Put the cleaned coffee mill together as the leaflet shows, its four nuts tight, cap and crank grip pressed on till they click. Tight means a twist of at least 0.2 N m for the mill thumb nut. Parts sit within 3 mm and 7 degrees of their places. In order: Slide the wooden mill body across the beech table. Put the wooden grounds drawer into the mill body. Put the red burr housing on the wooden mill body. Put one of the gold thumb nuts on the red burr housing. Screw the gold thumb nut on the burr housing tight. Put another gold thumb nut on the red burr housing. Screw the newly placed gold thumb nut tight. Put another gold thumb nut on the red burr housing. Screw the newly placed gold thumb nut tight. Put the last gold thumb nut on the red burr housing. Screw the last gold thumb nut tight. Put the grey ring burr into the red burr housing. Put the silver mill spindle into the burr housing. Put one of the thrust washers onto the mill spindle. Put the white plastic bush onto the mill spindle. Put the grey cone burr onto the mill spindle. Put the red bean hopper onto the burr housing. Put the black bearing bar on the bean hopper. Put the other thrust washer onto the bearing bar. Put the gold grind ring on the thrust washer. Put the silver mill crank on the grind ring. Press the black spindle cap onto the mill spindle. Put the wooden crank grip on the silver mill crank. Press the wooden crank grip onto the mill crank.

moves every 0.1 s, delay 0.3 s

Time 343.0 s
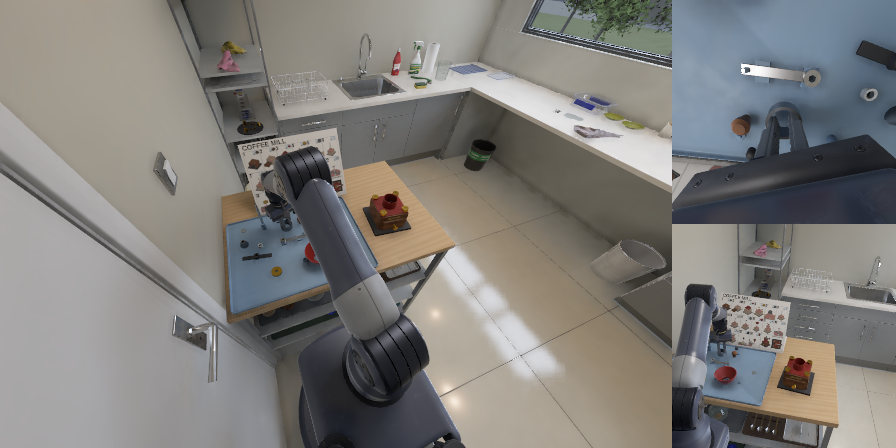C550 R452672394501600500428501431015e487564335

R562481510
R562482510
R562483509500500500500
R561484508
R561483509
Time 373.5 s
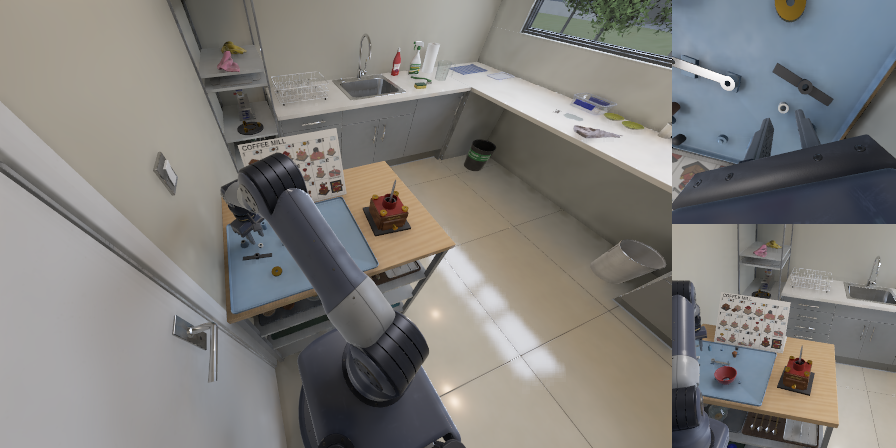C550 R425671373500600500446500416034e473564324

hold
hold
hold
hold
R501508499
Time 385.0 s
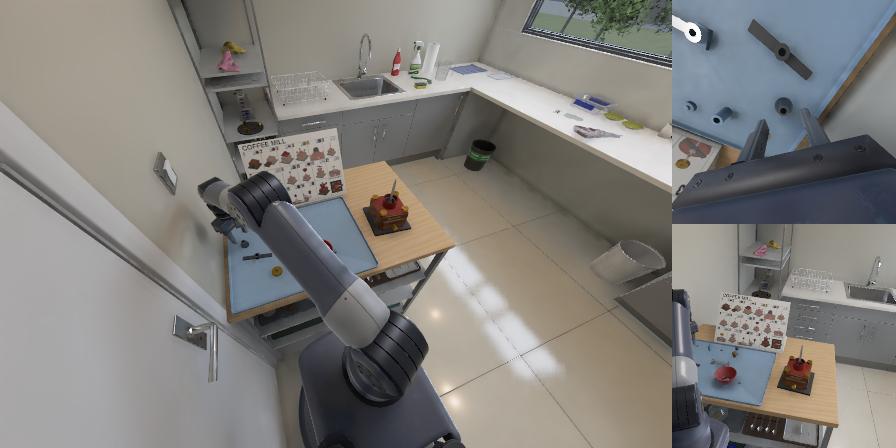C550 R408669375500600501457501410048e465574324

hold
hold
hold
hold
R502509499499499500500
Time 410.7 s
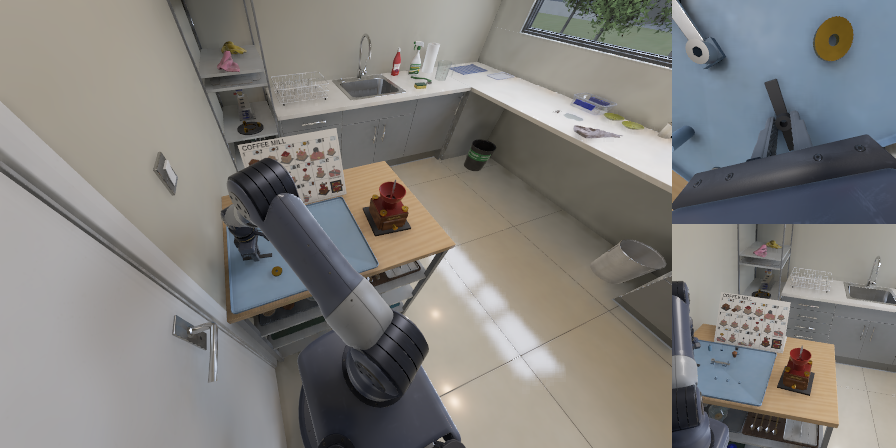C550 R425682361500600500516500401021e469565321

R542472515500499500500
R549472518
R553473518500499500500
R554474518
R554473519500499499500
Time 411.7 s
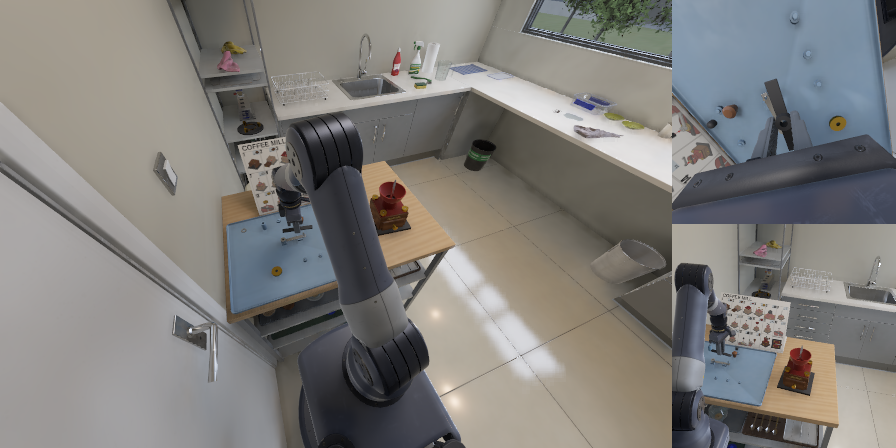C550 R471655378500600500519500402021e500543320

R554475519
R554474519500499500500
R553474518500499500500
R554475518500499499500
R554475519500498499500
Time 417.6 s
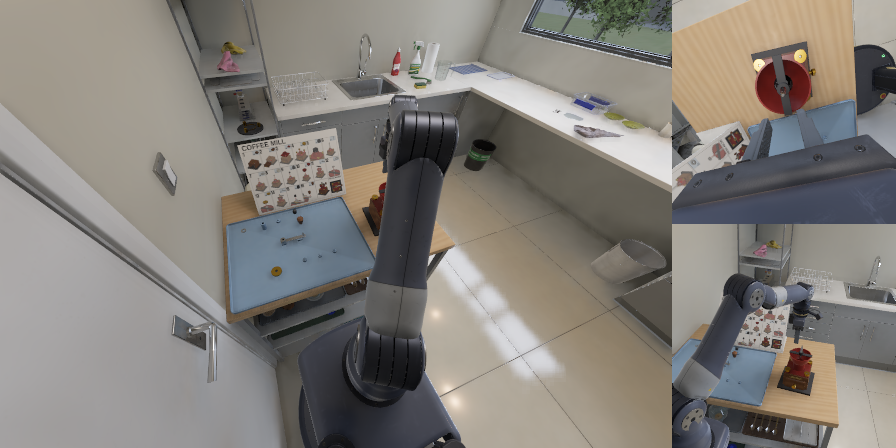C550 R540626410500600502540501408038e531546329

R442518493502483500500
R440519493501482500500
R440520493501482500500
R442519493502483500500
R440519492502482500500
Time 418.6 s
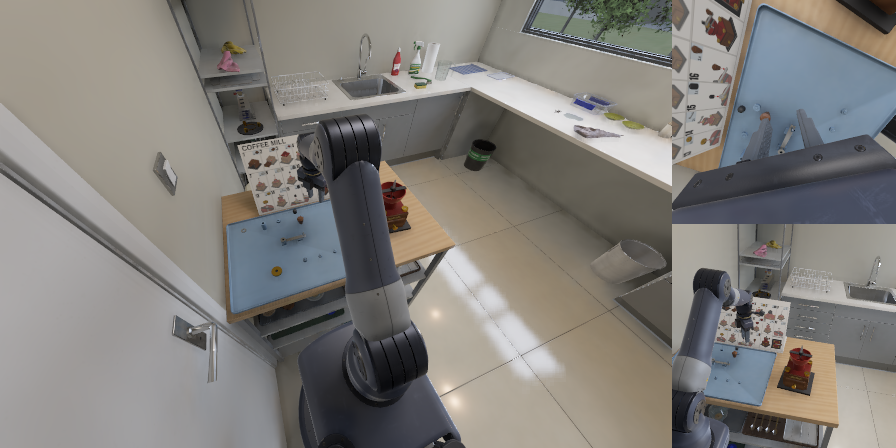C550 R474648403499600507589504454038e502550330

R442519493502482500500
R441519492502482499500
R442518492502483499500
R441519492502483499500
R444518493502484499500
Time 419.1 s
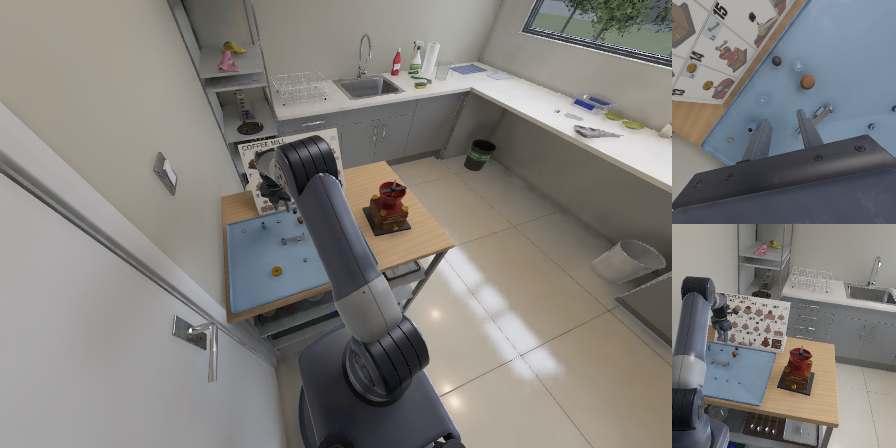C550 R441659399499600510599502486038e483562332

R446518493501487500500
R451517494501492500500
R465512495
R478508497
R490503499
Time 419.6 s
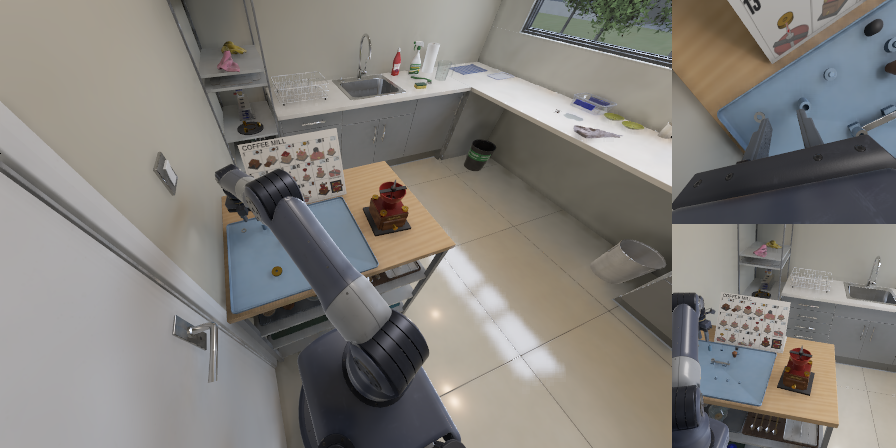C550 R410669395499599512599500512038e466582331

hold
hold
hold
hold
hold
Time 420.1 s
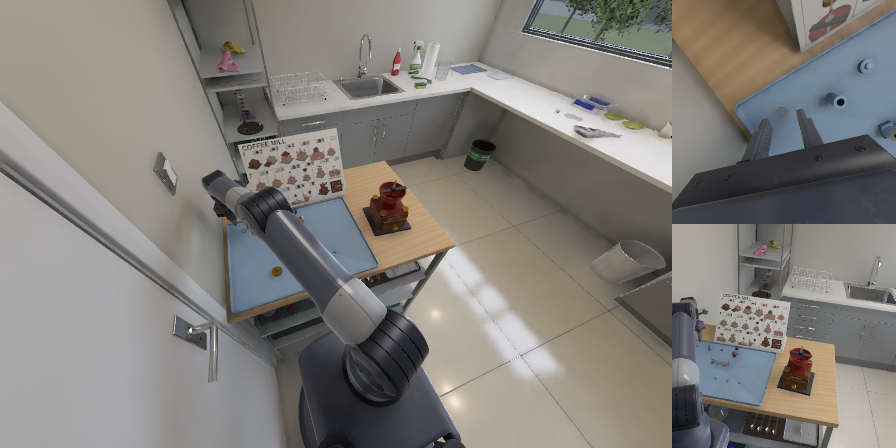C550 R404672394499599512599500512038e463589331

hold
R502498501
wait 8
R499508498500500500491
R497517497
R497520497
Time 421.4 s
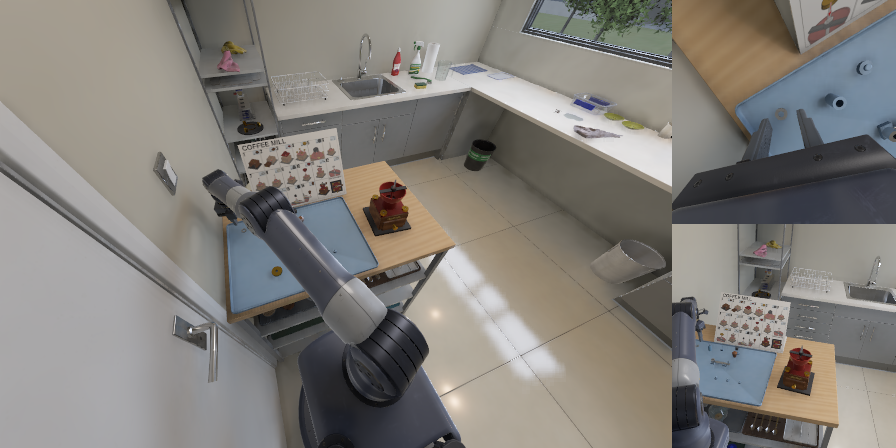C550 R404671394498599512599500512038e463589331

R498517498
R499514499
R501510499
R501505499
hold
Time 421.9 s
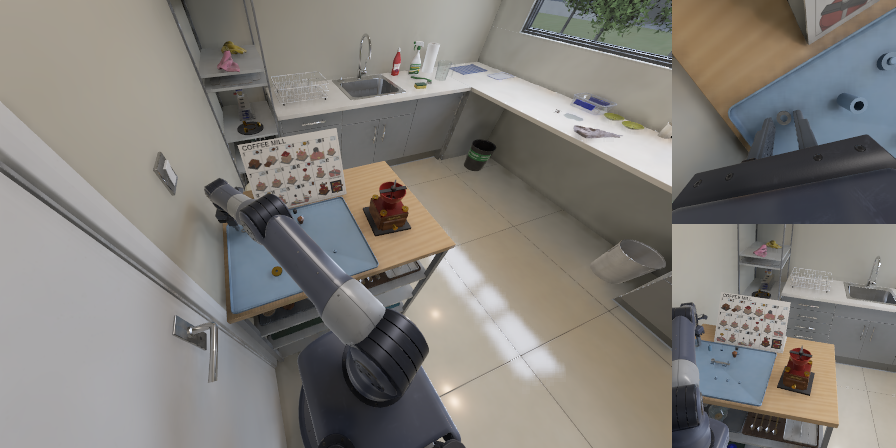C550 R403681394499599512599500512029e461596332

hold
R502501500500500500481
hold
hold
hold
hold
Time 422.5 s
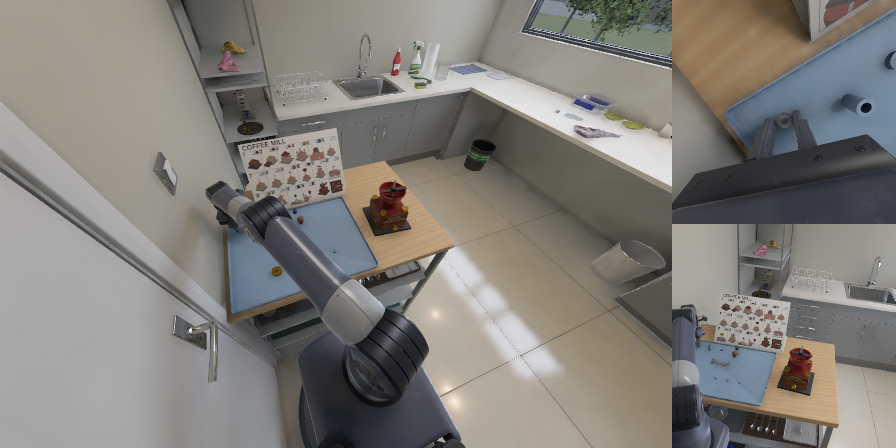C550 R402682394498599512599500512020e461596332

hold
R506488500
R512475501
R526464503
R543463505
R555467507
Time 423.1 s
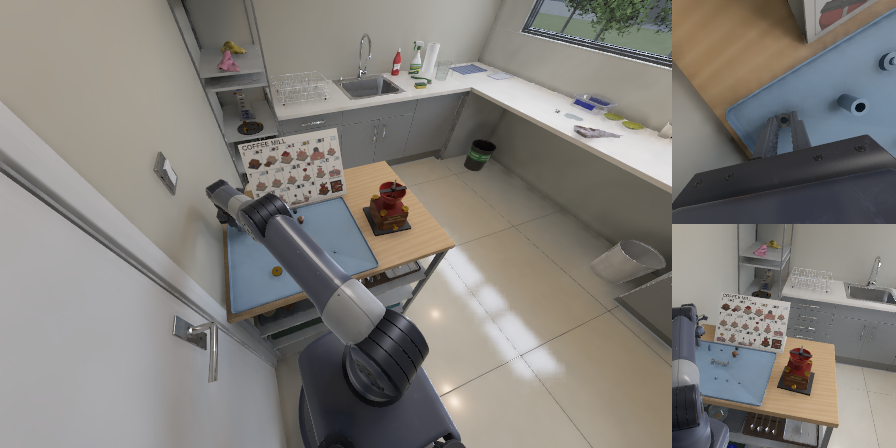C550 R405677394498599512599500512019e462591331

R560474507
R562476507
R563477508
R562478508
R563478508
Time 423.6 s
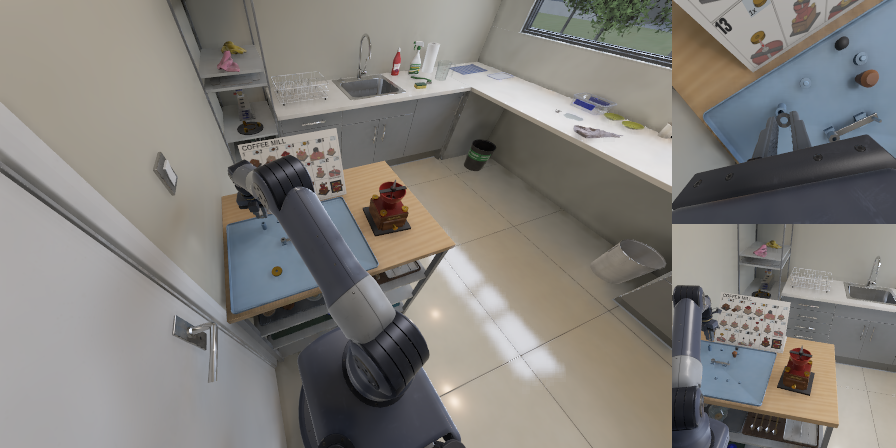C550 R433661398498599512599500512019e479565331

R562478507499500500500
R563478507
R562478507
R562478507
R562478507
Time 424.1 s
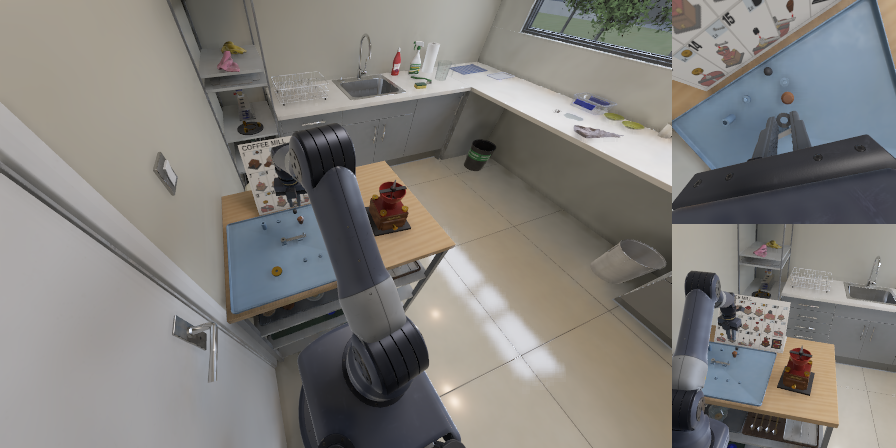C550 R467650402498599512599501512019e499550329

R562478507
R563478508
R563478507
R563478507
R561478507
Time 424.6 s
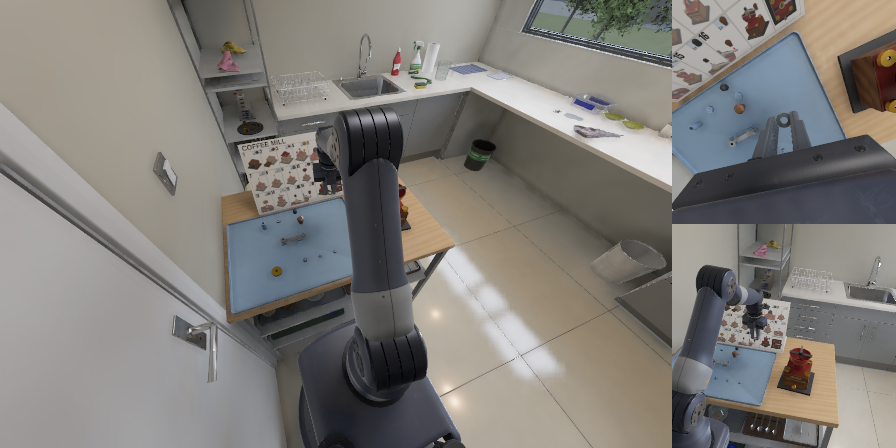C550 R501638407498599512599501512019e515543326

R562479507
R563479507
R560483506
R553489505
R542495505
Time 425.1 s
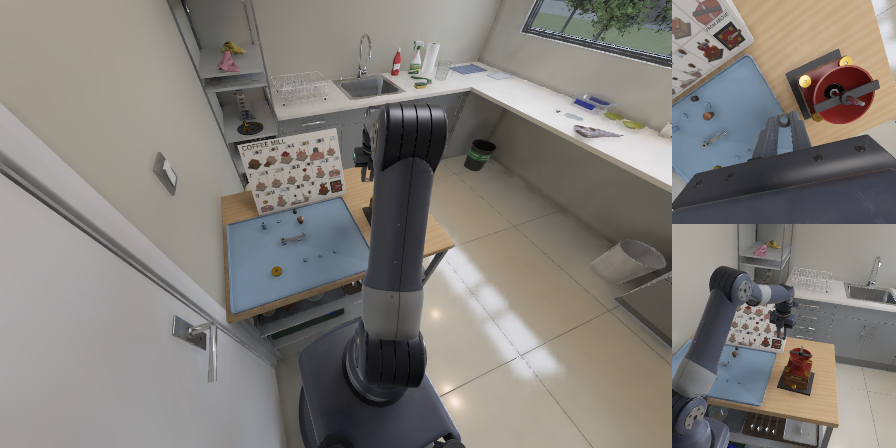C550 R535626411498599512599501512019e530542325

R527499503
R513500501
hold
hold
hold
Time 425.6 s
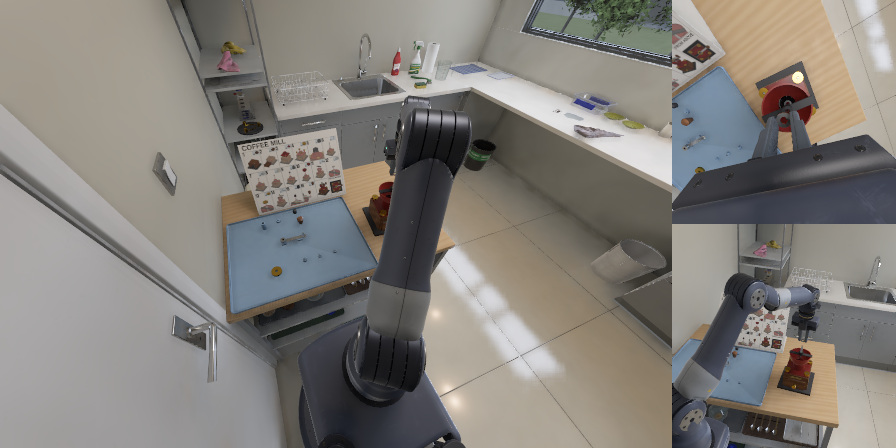C550 R554624414498599512599500512019e538545328

hold
hold
R498500498
hold
hold
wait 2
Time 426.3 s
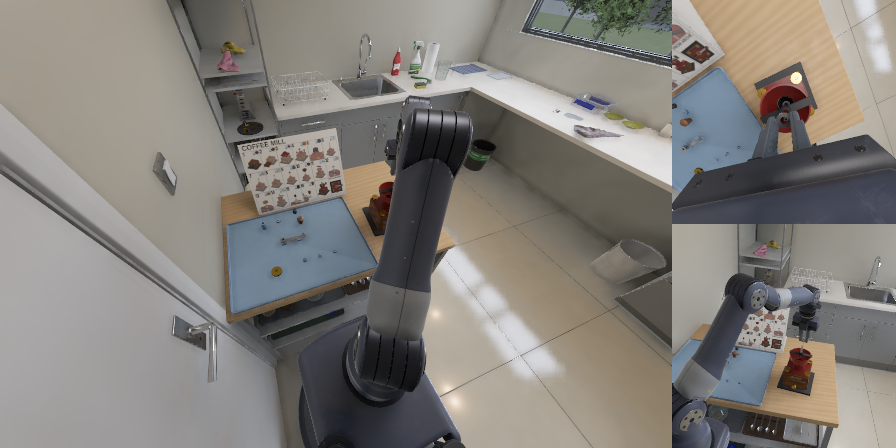C550 R554624414498599512599500512019e537545327

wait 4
R501507496
R502513493
R502512495
R501509498
R500508499
R500508499
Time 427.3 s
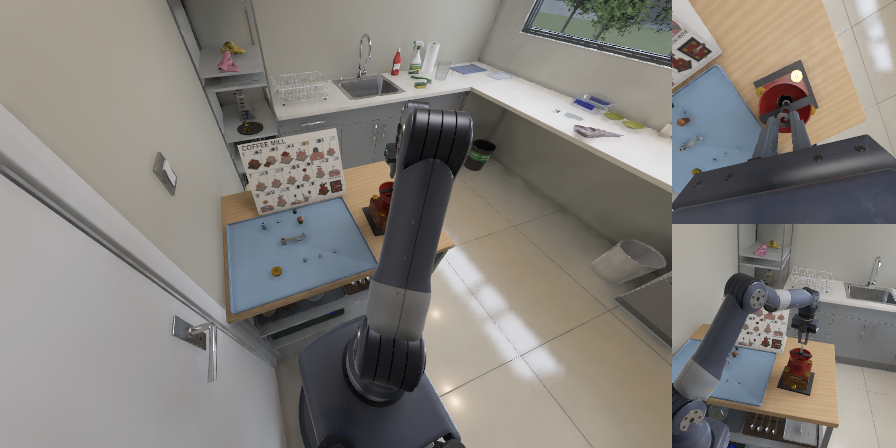C550 R554628412498599512599500512019e538545327

R500512499
R500517499
R500515499
R500509499
R500504499
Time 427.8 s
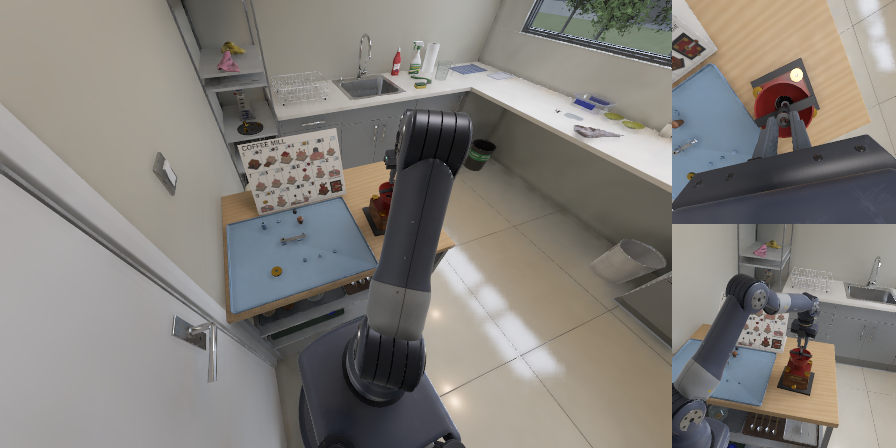C550 R554634412498599512599500512019e538546329

hold
hold
hold
R500499499500500500515
hold
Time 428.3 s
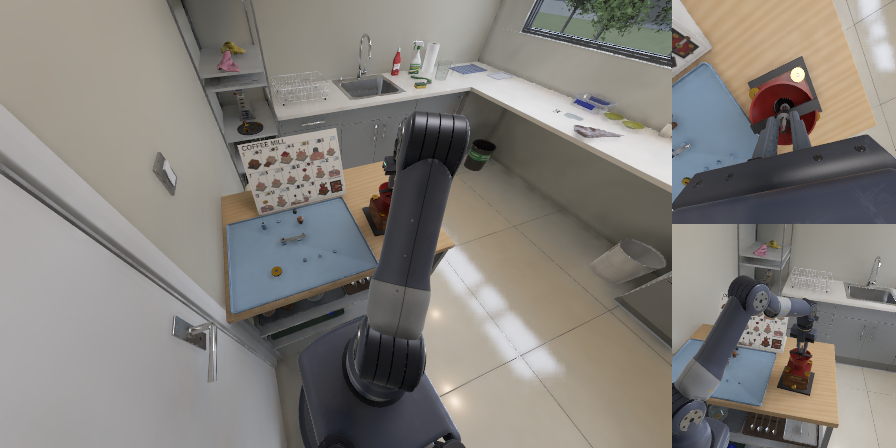C550 R554638412498599512599500512019e538547330

hold
hold
R500492499
R500479499
R494469496
R483464490499500500500
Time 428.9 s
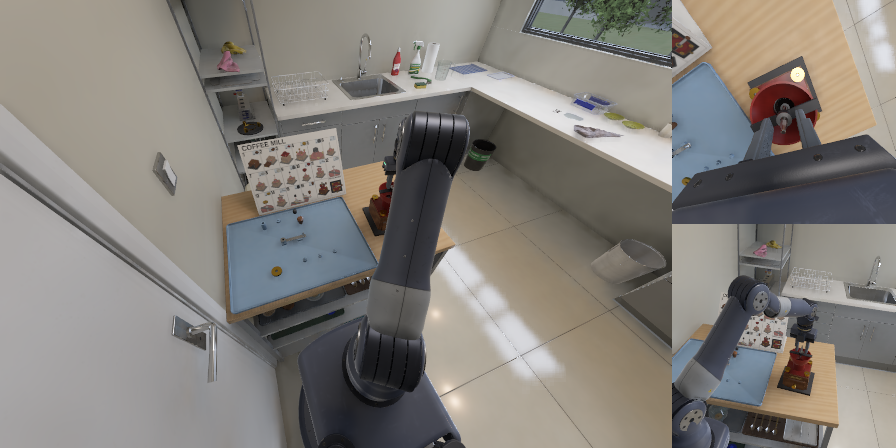C550 R554637412498599512599500512034e538547329

R469475481499500500520
R456497473499500500500
R449514468498500500500
R449521469
R449523469498500500500
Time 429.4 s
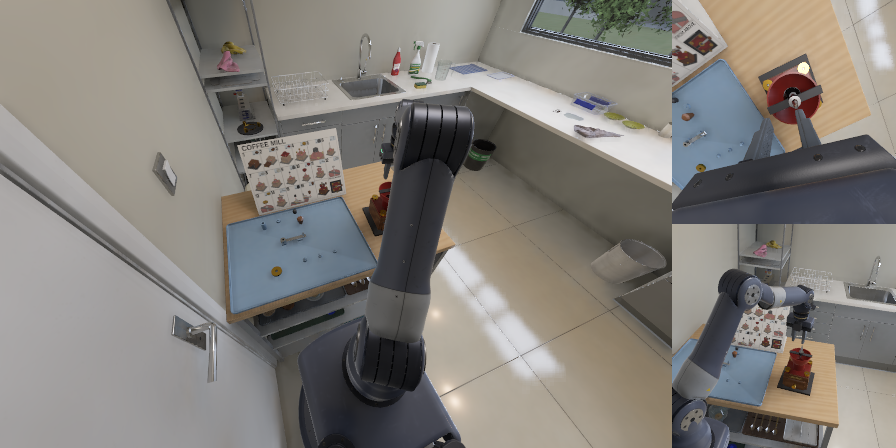C550 R544624406498599511599500512040e532539320

R449523469
R448524468498500500500
R448524468
R448524468498499500500
R449524468
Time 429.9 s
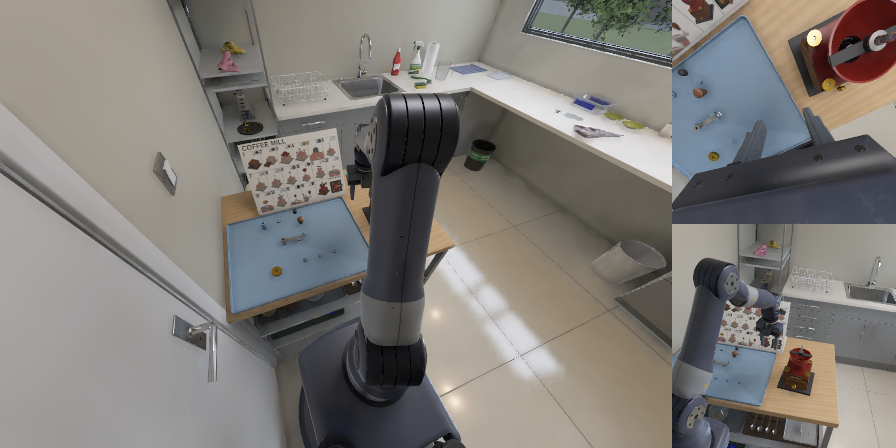C550 R516636389499600508599500512054e521534313

R449524469498500501500
R449524469
R449524469498500500500
R450523469
R449524469498500501500
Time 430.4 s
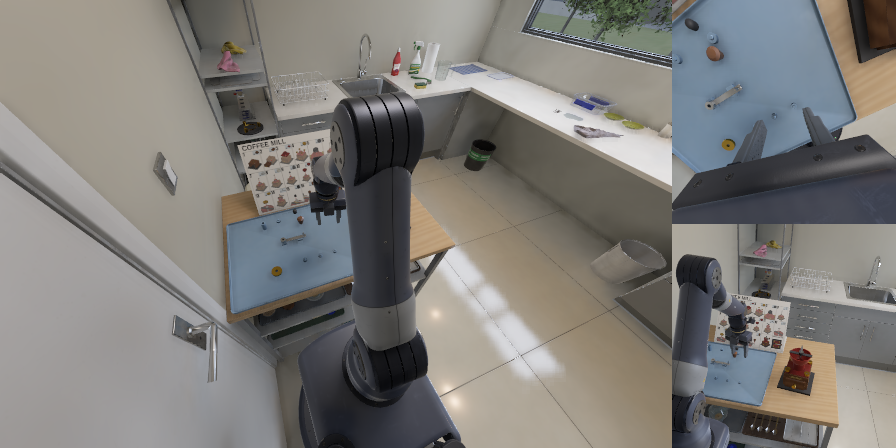C550 R488650371500600505599500512054e508535311

R450524469
R451524469498500501500
R454522471
R462518477499500500500
R474512485
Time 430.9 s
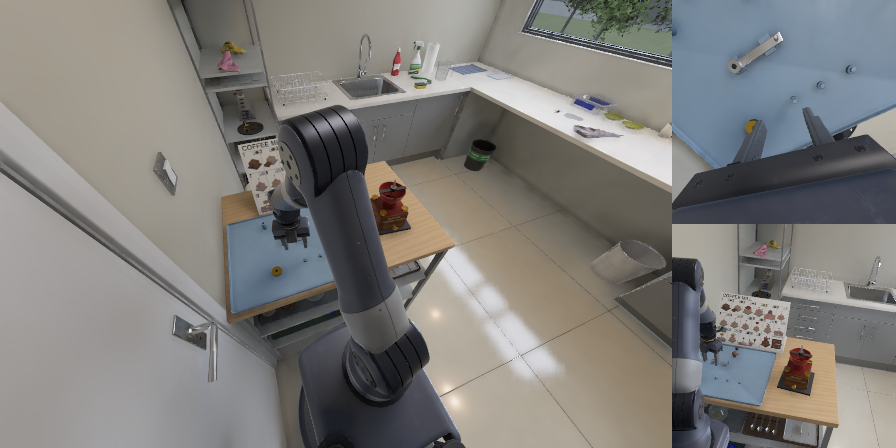C550 R460663354500600502599499512054e491541312

R485507491499500501500
R495502496
hold
R501499500
hold
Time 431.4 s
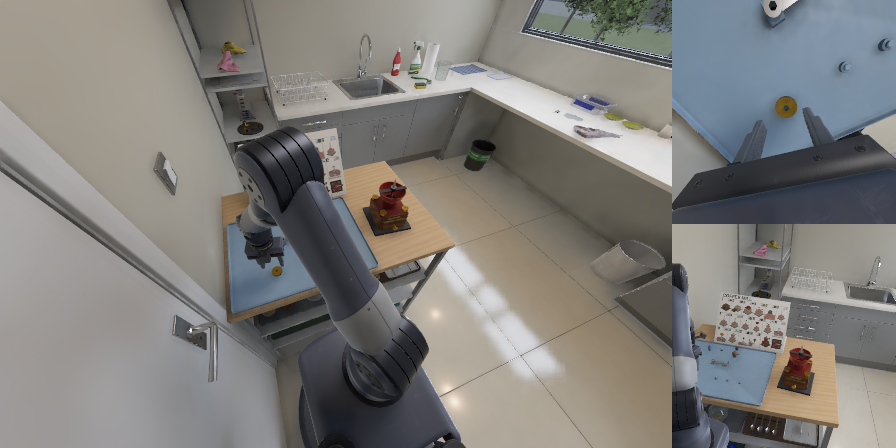C550 R445671345500600500599500512054e482546311

hold
hold
R502500500
hold
R502499500
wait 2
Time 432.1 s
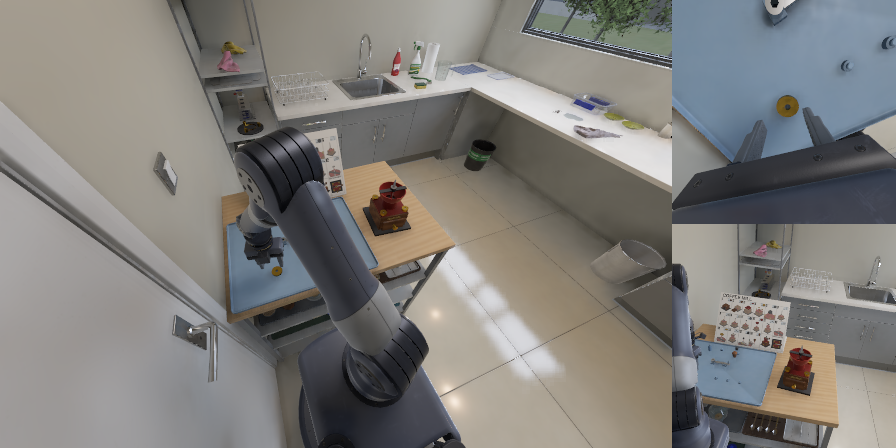C550 R445671345500600500599500512054e482546311

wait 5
R503509500
R504518500
R504521501
R503518501
R503515500
R502511499
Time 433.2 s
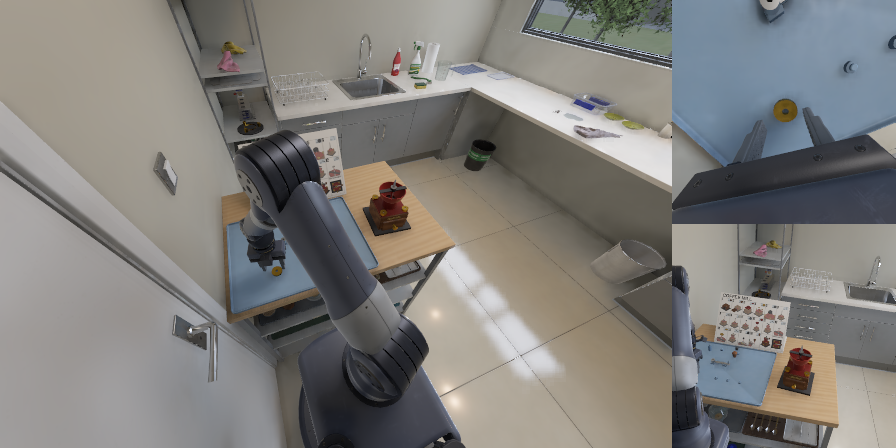C550 R446676345500600500599500512054e480548313

R501505499
hold
R501500500
R501500500500500500470
hold
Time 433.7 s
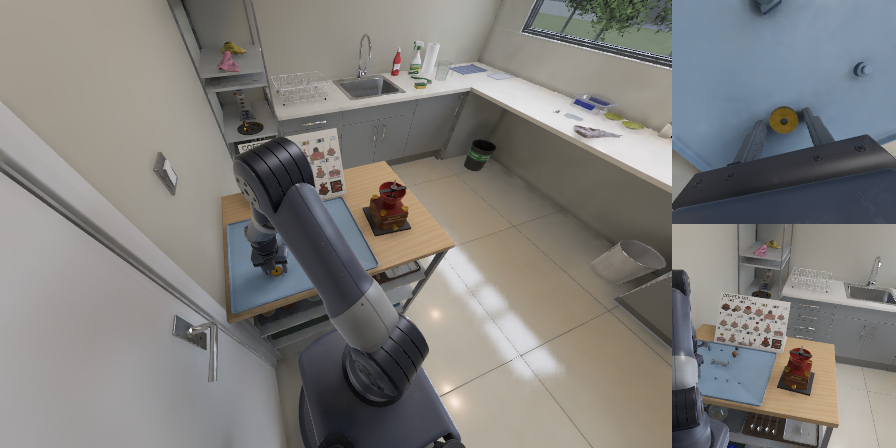C550 R447682345500600500599500512054e477552316

hold
hold
hold
hold
hold
hold
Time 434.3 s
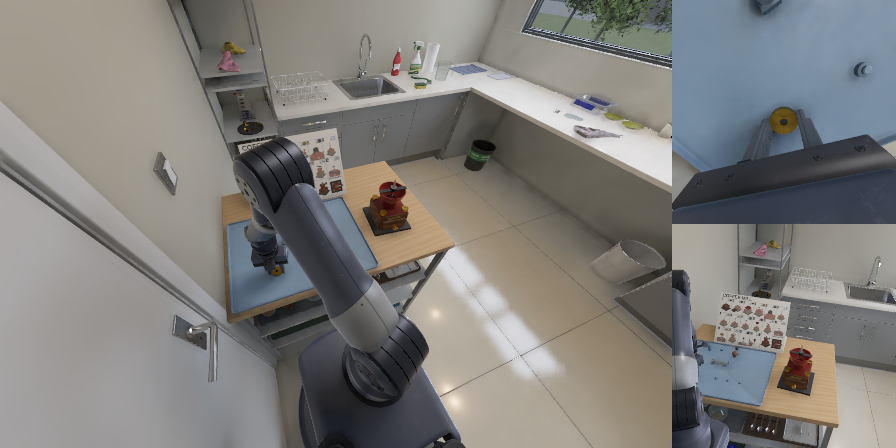C550 R447682345500600500599500512037e477552316

R506488503
R513477508
R525472516
R537471523
R545471527
R547472530
R549473531
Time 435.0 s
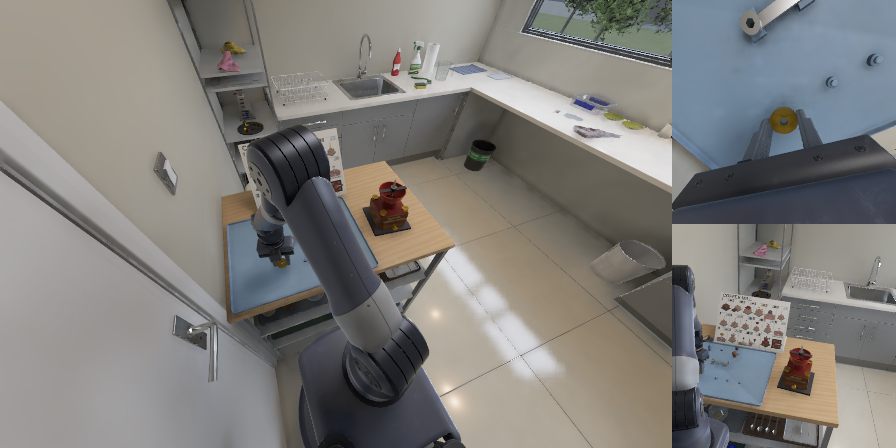C550 R457672352500600500599500512037e488545315

R549473531
R549473531
R548474530
R547474530
R548473530
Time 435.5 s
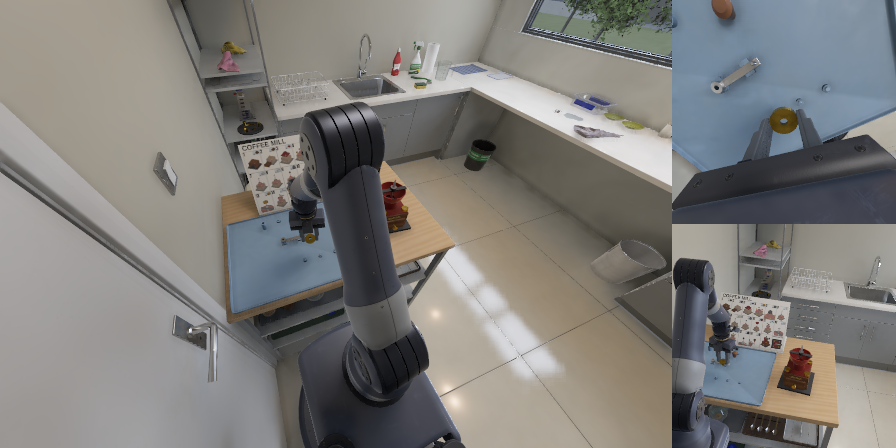C550 R482657369500600500599500512037e506538316

R548474530
R548474531
R548474531
R548474529
R549473530
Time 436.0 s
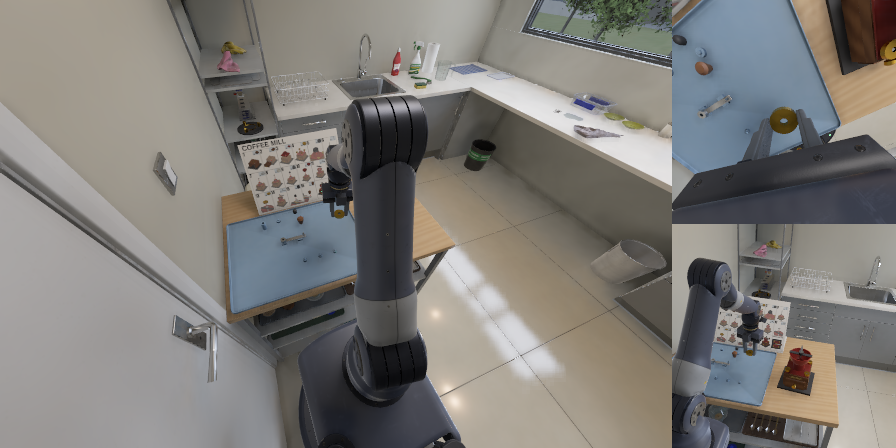C550 R508643386500600500599500512037e518537318

R548473530500500500500
R547475530
R547476530
R546484528
R542492526
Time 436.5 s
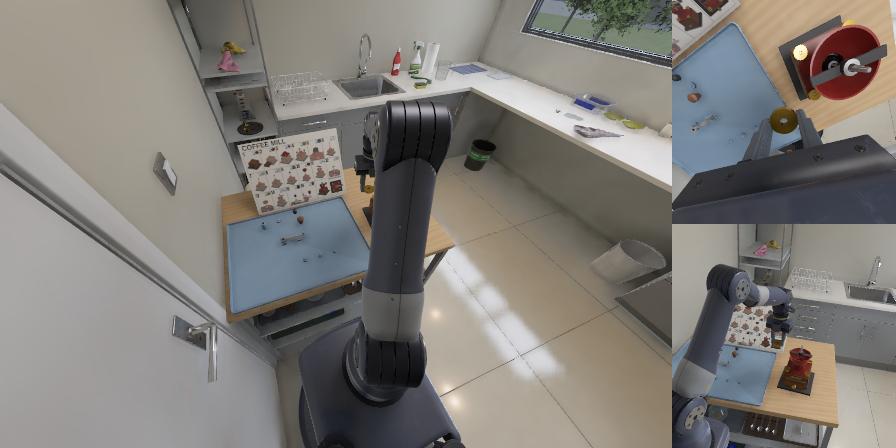C550 R534628403499600500599501513037e529542325

R532499519
R521501512
R510501505
hold
hold
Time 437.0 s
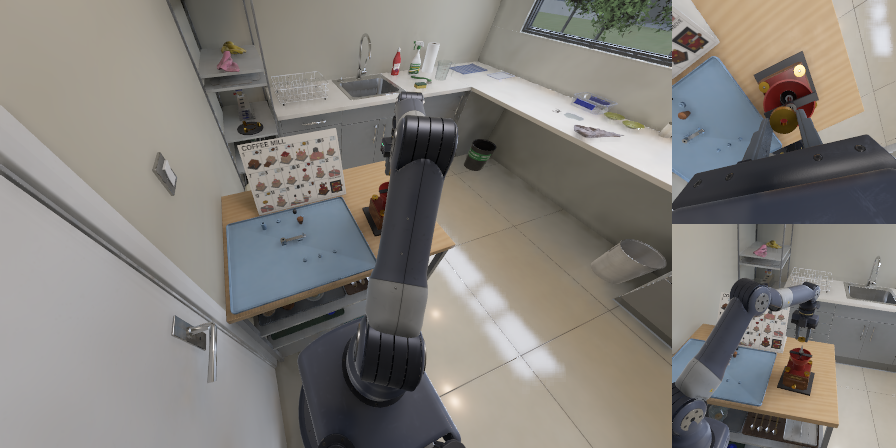C550 R553624415500600500599501513037e538552334

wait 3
R499499499
hold
R499499499
hold
hold
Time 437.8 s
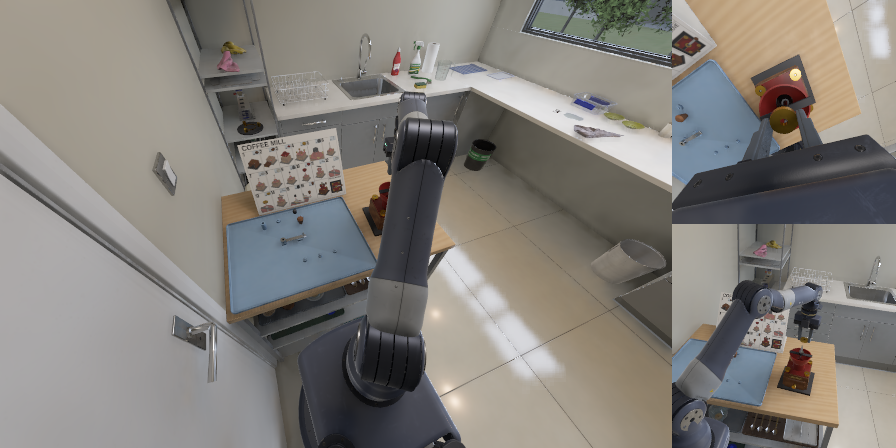C550 R554624416500600500599500513037e538552335

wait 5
R501504490
R502508484
R502508488
R500508495499500500500
R500508499
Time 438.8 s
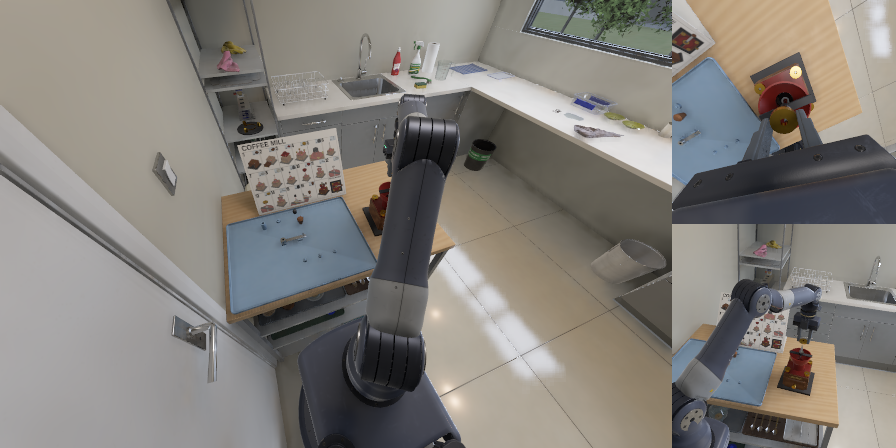C550 R554627412500600500599500513037e538550332

R500508499
R500512499
R499516499
R499514499
R500510499
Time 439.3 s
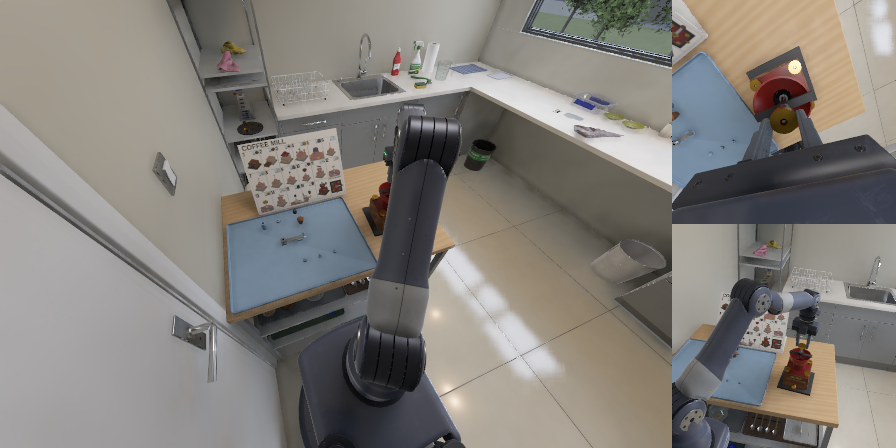C550 R554632411500600499599500513037e538550333

hold
hold
R500499499
hold
R500499499500500500513
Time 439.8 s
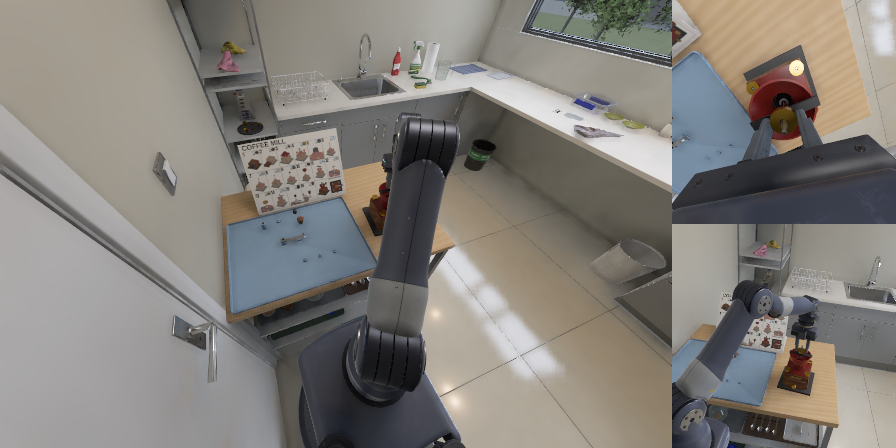C550 R554637412500600499599500512037e538552334

hold
hold
hold
R500498499
R500487499
R498474498500501500500
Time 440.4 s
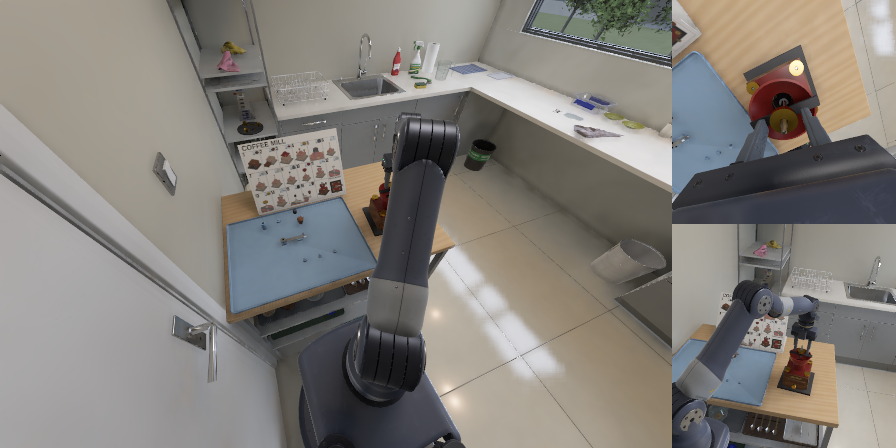C550 R554637412500600499599500512050e538552334

R487466495501505500500
R474468492501510499487
R458487486500515499500
R447508483500518500500
R443519482500520500500
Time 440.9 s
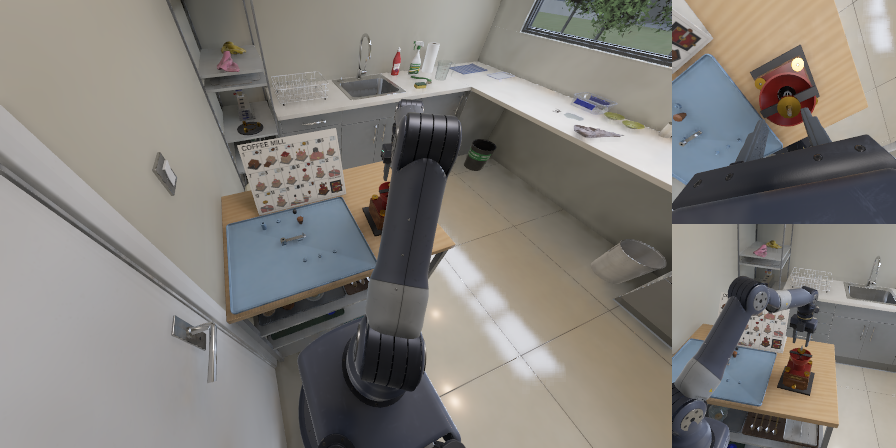C550 R550626410500600500600500507049e537548331

R444523482500520500500
R446524482500519501500
R446525482500520501500
R445525482500520500500
R445525482501520500500
